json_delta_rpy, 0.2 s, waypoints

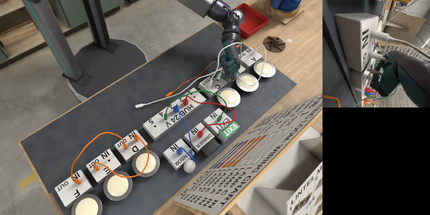R 792 -190 66, -32 -83 -45, 93 -37 3, 0, tips 17 36 104, 20 58 104, 7 33 70, -8 29 66, -17 29 61. Base. Camera 847 -764 769, -22 43 -87, 88 48 1

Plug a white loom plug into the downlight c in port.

{"arm": {"position": {"x": -0.8, "y": -0.6, "z": 3.2}, "rotation": {"roll": -0.3, "pitch": 0.2, "yaw": 0.2}, "grip": 0.01, "thumb": {"thumb_x": 1.7, "thumb_y": 8.9, "thumb_z": -4.9}, "index": {"index_x": 1.1, "index_y": -8.4, "index_z": -5.1}, "middle": {"middle_x": 0.0, "middle_y": 0.1, "middle_z": 0.0}, "ring": {"ring_x": -0.7, "ring_y": 0.2, "ring_z": -3.2}, "little": {"little_x": 1.9, "little_y": 1.0, "little_z": 1.5}}, "base": {"forward": 0.1, "left": 0.4, "turn_left": 0.0}}
